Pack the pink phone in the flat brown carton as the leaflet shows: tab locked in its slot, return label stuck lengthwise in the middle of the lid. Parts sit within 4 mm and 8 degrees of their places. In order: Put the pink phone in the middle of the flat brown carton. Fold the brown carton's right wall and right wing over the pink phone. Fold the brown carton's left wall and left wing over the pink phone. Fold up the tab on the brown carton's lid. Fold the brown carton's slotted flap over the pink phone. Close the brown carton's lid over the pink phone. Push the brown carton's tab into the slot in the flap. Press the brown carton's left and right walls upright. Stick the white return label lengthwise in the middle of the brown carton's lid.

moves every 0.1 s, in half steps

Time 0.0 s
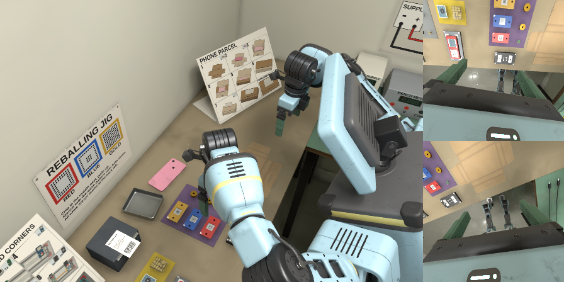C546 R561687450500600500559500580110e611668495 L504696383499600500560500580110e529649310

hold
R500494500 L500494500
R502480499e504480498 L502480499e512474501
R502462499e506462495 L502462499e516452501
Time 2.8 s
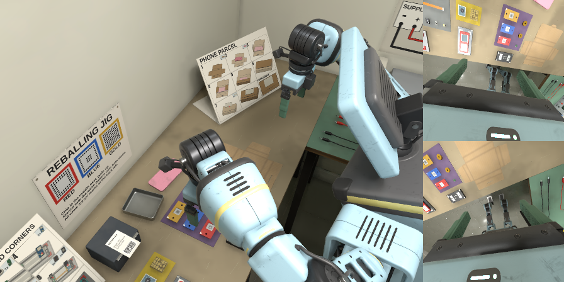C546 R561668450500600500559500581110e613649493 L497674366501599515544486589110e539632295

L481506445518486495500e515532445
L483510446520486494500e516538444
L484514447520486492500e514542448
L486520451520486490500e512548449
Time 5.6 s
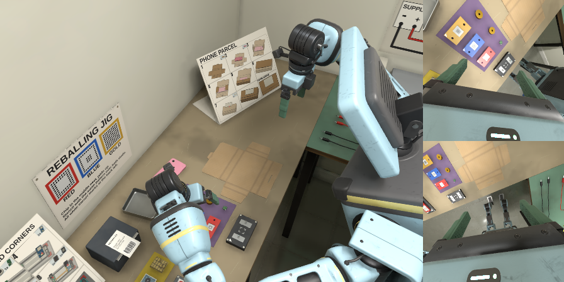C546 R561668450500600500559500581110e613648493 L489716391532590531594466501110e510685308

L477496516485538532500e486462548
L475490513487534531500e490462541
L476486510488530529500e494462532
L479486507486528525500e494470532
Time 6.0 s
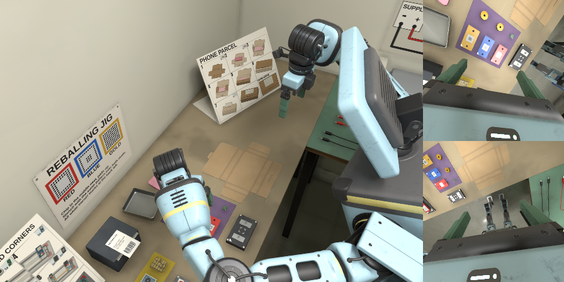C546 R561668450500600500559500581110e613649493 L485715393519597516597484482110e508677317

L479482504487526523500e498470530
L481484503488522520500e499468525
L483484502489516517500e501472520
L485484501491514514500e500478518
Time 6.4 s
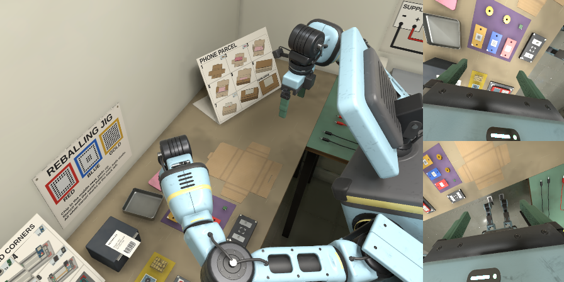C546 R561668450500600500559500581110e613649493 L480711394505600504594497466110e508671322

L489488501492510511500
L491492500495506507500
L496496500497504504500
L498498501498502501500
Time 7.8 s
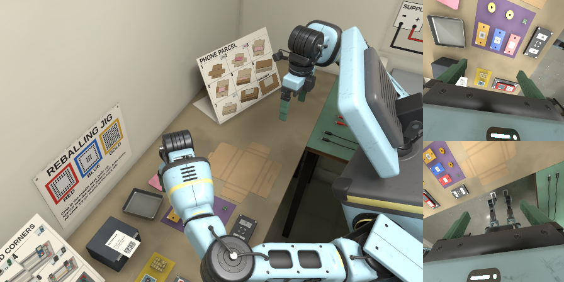C546 R561669445500600491560507580110e613649493 L479709394500600500592500461110e508669324

R500502466479502498500e505502504
R503502458474502498500e503504505
R502500452471504497500e504506507
R502496447467506497500e504506507
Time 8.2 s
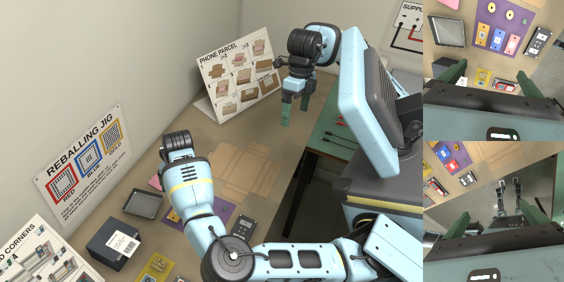C546 R561669436501596472563521575110e614650494 L479709394500600500592500461110e508668324

R505492444463508494500e505508509
R506486441460512492500e505508509
R504478437456514489500e505512511
R504472437452514486500e505512511
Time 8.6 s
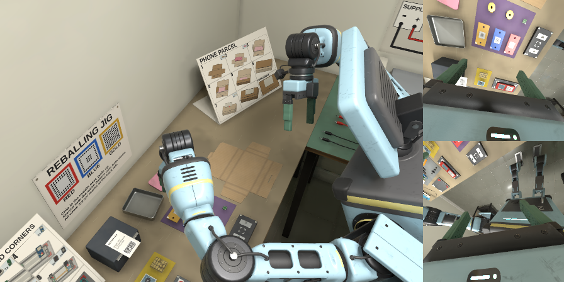C546 R562665423503583444571538560110e615651496 L479709394500600500592500461110e508669324

R502462438452516485500e505512511
R500452439450520481500e508510512
R496444444445522477500e509512513
R490436454442526471500e509512513
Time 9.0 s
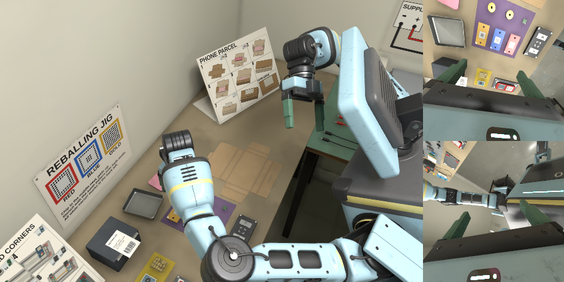C546 R561655410503555416584544532110e616653498 L479709394500600500592500461110e508669324

R483428462442528467500e509514513
R475424473441530463500e509514513
R465424484441532460500e509514513
R454424499441534456500e509514513
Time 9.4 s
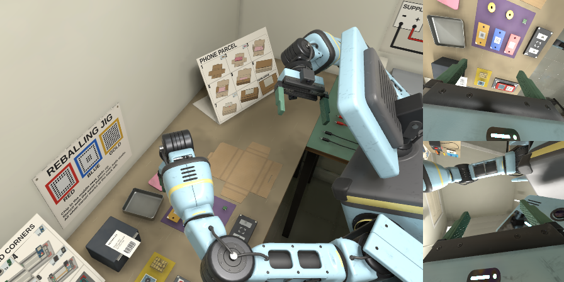C546 R556640405494520402596527500110e618656501 L479709394500600500592500461110e508669324

R444428513440534450500e509516513
R433438528441534447500e508514512
R425452538442536444500e508516512
R420466546443536442500e508516512
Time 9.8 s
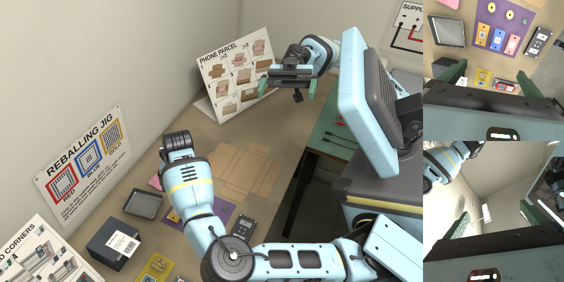C546 R540626412465482408592476470110e620658503 L479709394500600500592500461110e508669324

R416486555446536438500e505514509
R416504559450536438500e504512507
R418524558451536435500e503510505
R425542555455534435500
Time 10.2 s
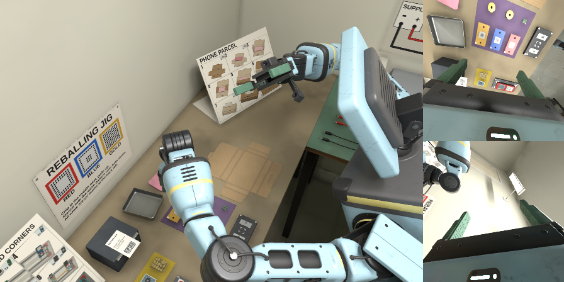C546 R522628424432475431559426468110e621661505 L479709394500600500592500461110e508669324

R432558551460534435500
R442572545464532435500
R454584537466532434500
R468594530471530436500
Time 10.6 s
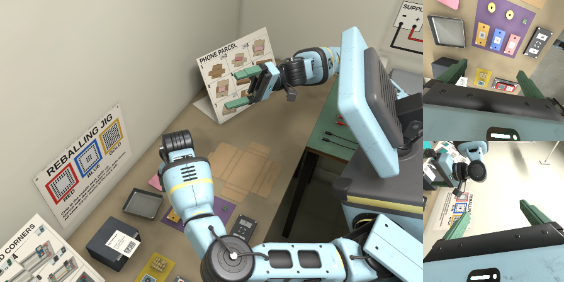C546 R511645433411498454510402484110e620663504 L479709394500600500592500461110e508669324

R482604525475528434500e490502494
R496604522480528436500e490502494
R510606515483526437500e486502491
R523604510487526439500e488496490
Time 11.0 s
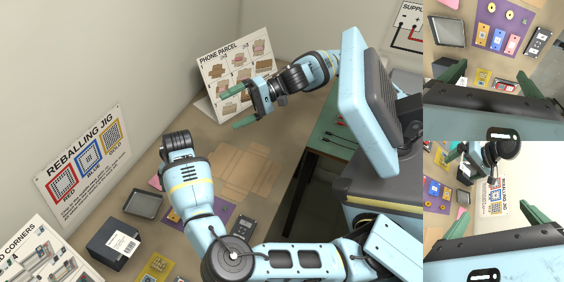C546 R511665437411531467468405500110e617663503 L479709394500600500592500461110e508668324

R535604507489524440500e489500492
R546596506493522443500e489500492
R555592506497520441500e489500492
R563582504498518445500e489500492
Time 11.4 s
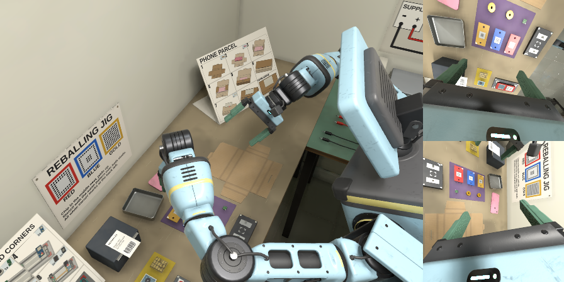C546 R520686439427565478432428514110e615664502 L479709394500600500592500461110e508669324

R567572504502516447500e490504494
R570562504504514451500
R570554504505512453500
R570544504505510457500e492498493
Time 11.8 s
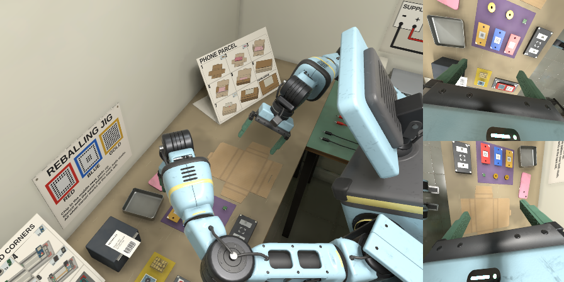C546 R535700439454588486412457522110e614664501 L479709394500600500592500461110e508669324

R568538505507510461500e490506494
R564530505508508464500e490506494
R558524504508506467500
R552516505508504471500
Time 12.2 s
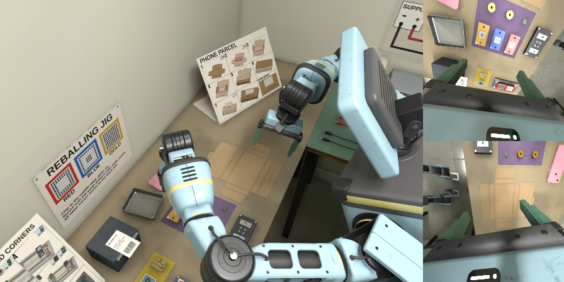C546 R549706440478597493405481526110e612665500 L479709394500600500592500461110e508669324

R547514507507504474500
R541510506507504478500
R534506505507502483500e494506497
R525502505504500487500
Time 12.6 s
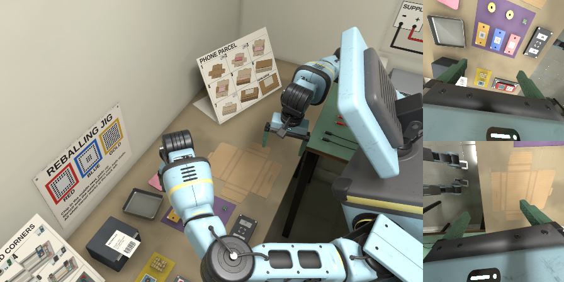C546 R558709441494600499404495528110e612664499 L479709394500600500592500461110e508669324

R520502503503500489500
R513502503503502492500
hold
hold
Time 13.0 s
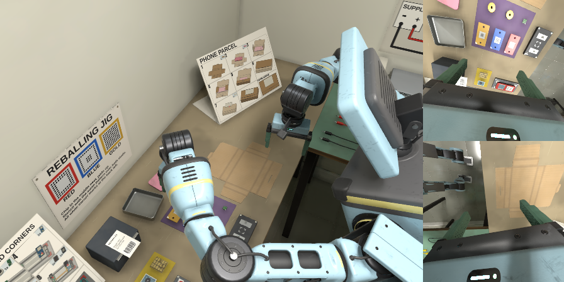C546 R561709442500600500404500529110e611665499 L479709394500600500592500461110e508669324

hold
B504500495
B517501481
B533502464
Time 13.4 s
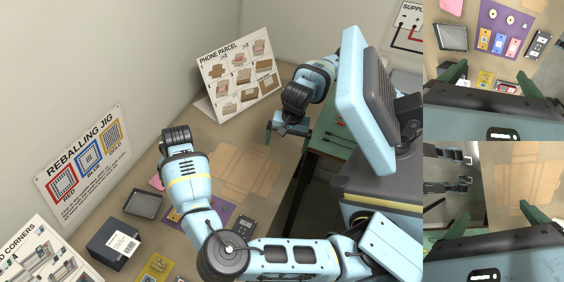C546 R561708446500600501405500532110e612665501 L477708401500600501591500458110e505669329

B545502451
B548502447
B543502454
B529502468
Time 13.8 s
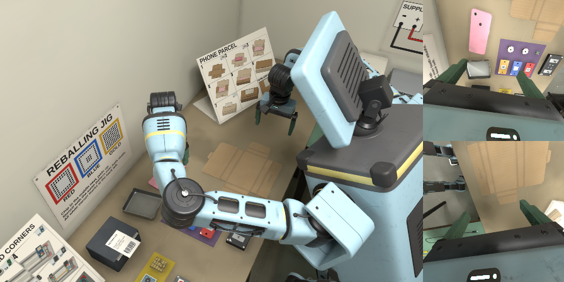C546 R554709470500600500411501545110e614665515 L465710437501600499584499445110e483669360

hold
hold
hold
hold
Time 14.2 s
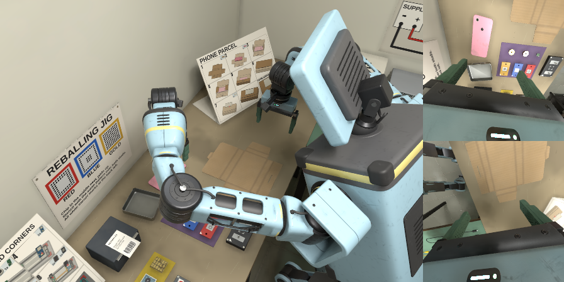C546 R556709470500600500411500546110e615665517 L466709438500600500583500445110e481669365

hold
hold
hold
hold
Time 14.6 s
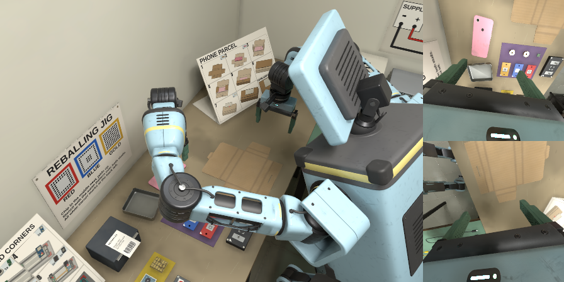C546 R555709470500600500411500546110e615665517 L465709439500600500583500445110e481669365

hold
hold
R495518507 L495518507500500500490
R490540516 L490538516
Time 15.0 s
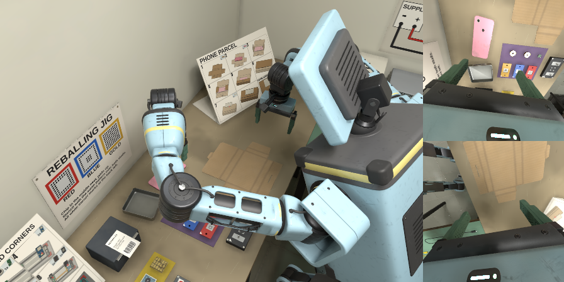C546 R555712471500600500411500546110e615666517 L465711440500600500583500445100e481669365

R481570528 L482568530
R475594538 L475592540
R472610541e500558509 L472608541e499542541
R473612539e498556505 L475610538e502540539
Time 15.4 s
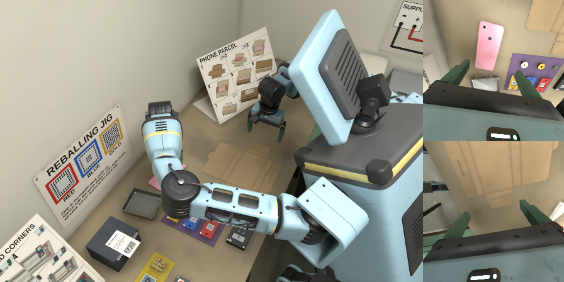C546 R549732479501600500411501546110e615676519 L459731448501600499583499445100e480677373

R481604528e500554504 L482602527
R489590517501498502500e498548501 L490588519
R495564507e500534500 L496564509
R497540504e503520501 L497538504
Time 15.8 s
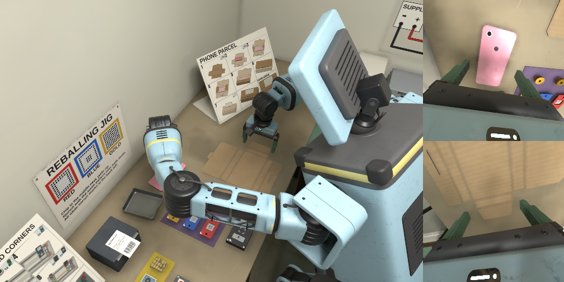C546 R547749483500600500411500545110e614686519 L457748451500600500583499445100e481685379

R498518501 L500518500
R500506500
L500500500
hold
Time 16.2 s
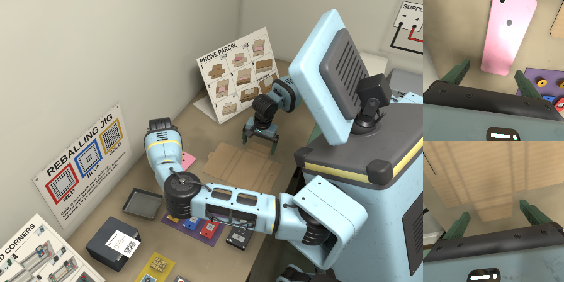C546 R547751483500600500411500545110e614688519 L457750451500600500583500445100e481686379

hold
hold
L515510517500502500492
L528522533500504500486
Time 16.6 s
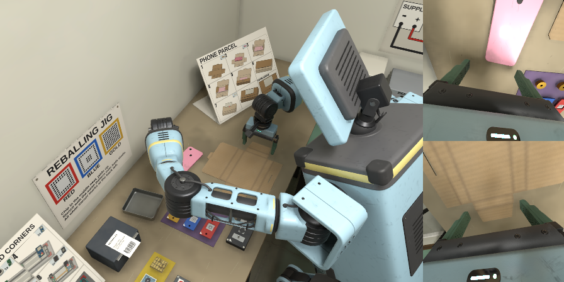C546 R547751483500600500411500545110e614688519 L459751453500600500583500444093e481686380

L523528527
L506528508
L499522498
L499520498
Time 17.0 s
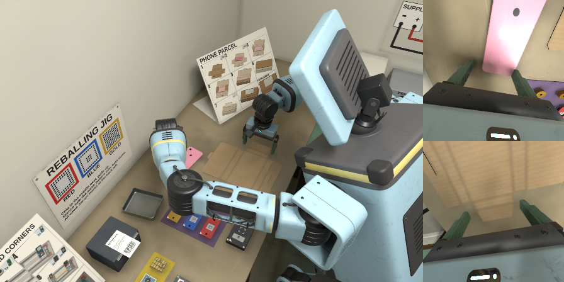C546 R547751483500600500411500545110e614688519 L461754456501600500582500443086e482688383

L499520498501500502476
hold
L495520498
hold
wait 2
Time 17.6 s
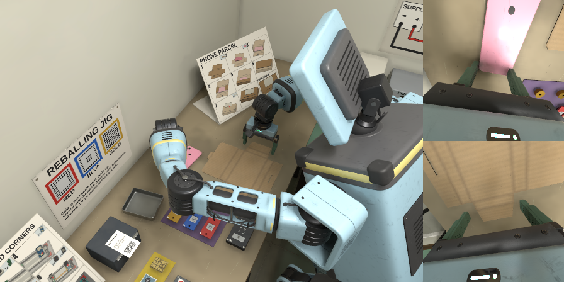C546 R547751482500600500411500545110e614688519 L462755456501600500582499443064e482689383

L495504498
L496490500502500504530
L503486505
L512486514501500502500
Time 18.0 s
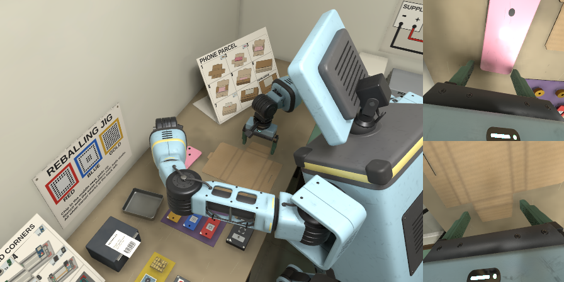C546 R547751483500600500411500545110e614688519 L461753456500600500582500443082e482688383

L524488528
R500500500 L531488538
L537488542e511488535
L536486540
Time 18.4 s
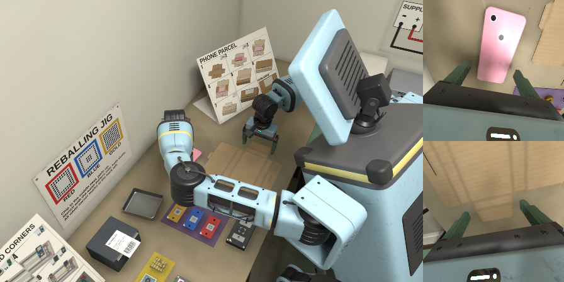C546 R547751483500600500411500545110e614688519 L469750464500600500582500443094e484687389

L527488531
L517496520
L507498510
L502500504
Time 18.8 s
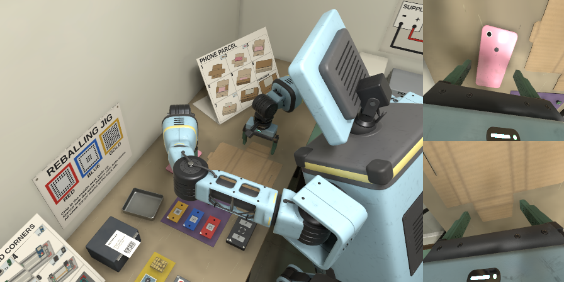C546 R547751483500600500411500545110e614688519 L472749468500600500582500443094e486686393

L500500500
hold
hold
L498514501
L498528501500498500492
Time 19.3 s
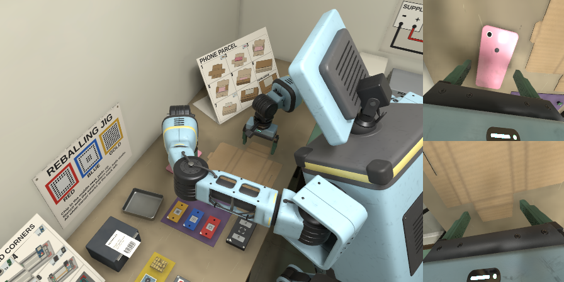C546 R547751483500600500411500545110e614688519 L472750468500600500582500443094e486686393

L501532502
L501528502
L500522500
L500516500
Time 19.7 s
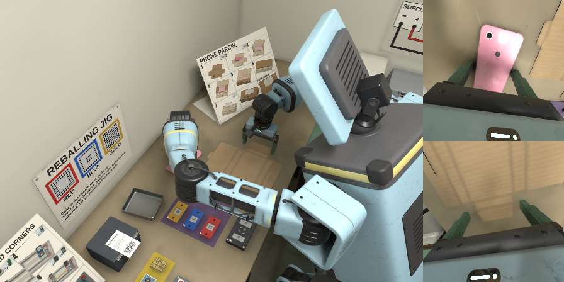C546 R547751483500600500411500545110e614688519 L472756468500600500583500444085e486690394

hold
L500506500
hold
L500506500500502500477
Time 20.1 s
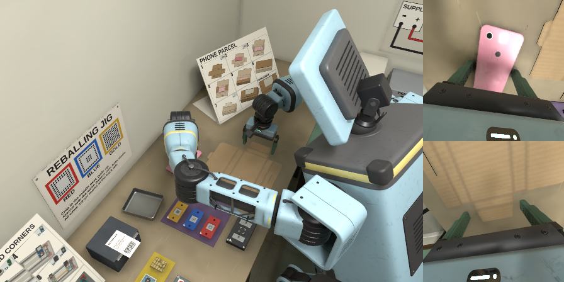C546 R547751482500600500411500545110e614688519 L472756468500600501583501444083e486690394

hold
hold
hold
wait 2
R499514503 L500496500
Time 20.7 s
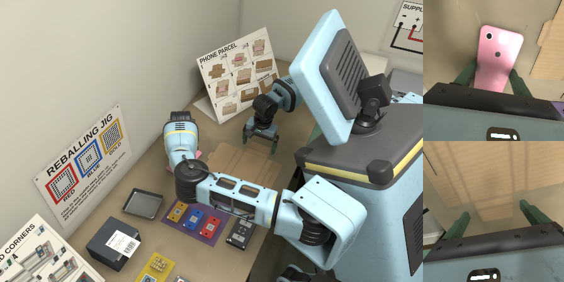C546 R547751483500600500411500545110e614688519 L472756469500600501582501443071e486690393

R497526504 L500486500
R499530503 L498468501
R502524499 L498456501
R501520497 L500460500e499472503
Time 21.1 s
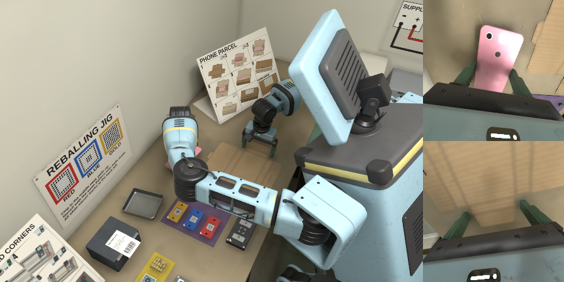C546 R547757483500600500411500545110e614691519 L472750469500600501582501443071e486688393

R500516500 L500470500e499480503
R500514500 L500484500e499490503
hold
hold
R500514500500500500476
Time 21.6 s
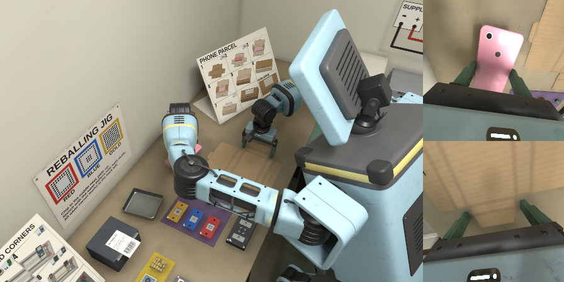C546 R547757483500600500411500545110e614691519 L472747468500600500582501443071e486685393

hold
hold
hold
R500514500
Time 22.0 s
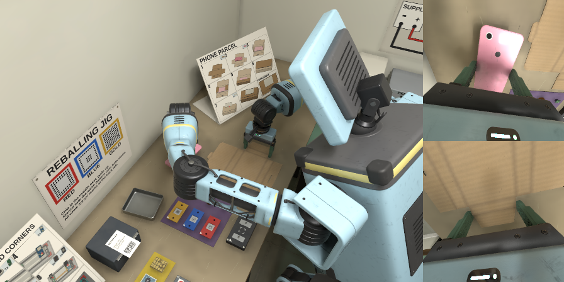C546 R547757483500600500411500545096e614691519 L472747468500600501582501443071e486685393

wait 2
R500512500
R500508500
R501502502 L499498503
R504498507
R509494522
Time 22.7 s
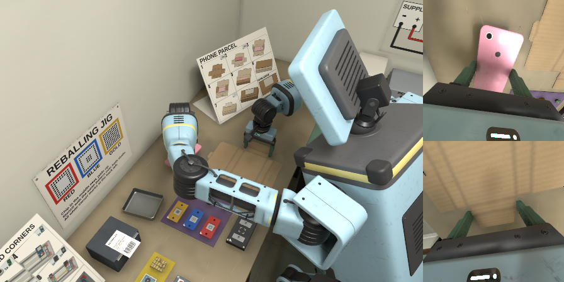C546 R547757484500600500411500545095e614691519 L472747469500600501582501443071e486685393

R514492536 L502498499
R515496542
R515502542 L502500499
R510506528 L518498500499498498500
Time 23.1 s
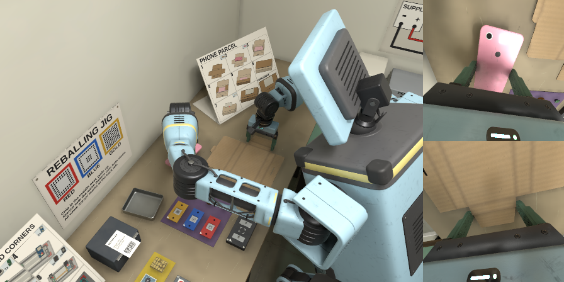C546 R550756493500600500411500545095e620691522 L472747469500600501582501443071e486685393

R505506513500500500514 L538496500
R502504504500500500508 L570494500498496501500
L594492499500494500500
L611490501500494500500
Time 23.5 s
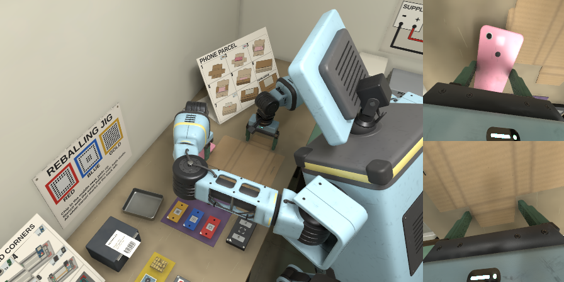C546 R551757493500600500411500545103e621691522 L486746469500600500584500446071e485684392

R502498499 L617490500500494500500e505486511
R500492500 L622490500500494500500
R501482502 L619490499499494498500
R502468504 L622492500499494498500
